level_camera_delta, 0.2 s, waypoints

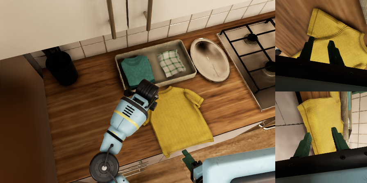R 218 985 137, -39 46 80, -16 -89 43, 49. L 42 939 342, 0 100 -1, 51 0 86, 34. Base. Camera 1944, 0 91 42, 100 -1 0

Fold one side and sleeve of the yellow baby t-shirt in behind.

R490509493505498501500 L496505498500504500500 B500500500
